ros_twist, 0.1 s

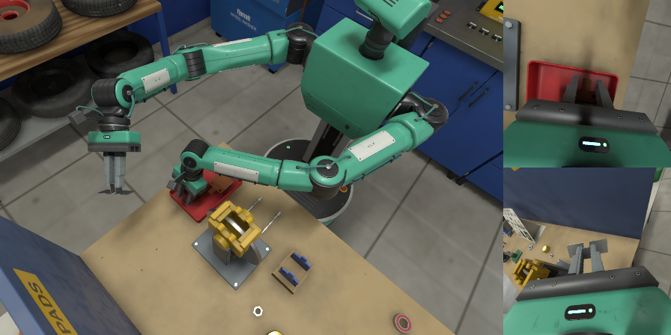R 856 -220 293, 60 59 -54, 52 -80 -29, 14. L 710 -186 22, 34 0 -94, -1 -100 0, 34. Base. Camera 902 182 909, -43 -28 -86, -66 74 9

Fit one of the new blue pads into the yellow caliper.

right_twist: {linear: {x: 0.000, y: 0.000, z: 0.000}, angular: {x: 0.00, y: 0.00, z: 0.00}}
right_gripper: {position: 0.000}
left_twist: {linear: {x: -0.071, y: 0.031, z: 0.137}, angular: {x: -0.02, y: -0.08, z: 0.00}}
left_gripper: {position: 0.037}
cmd_vel: {linear: {x: 0.000, y: 0.000}, angular: {z: 0.00}}
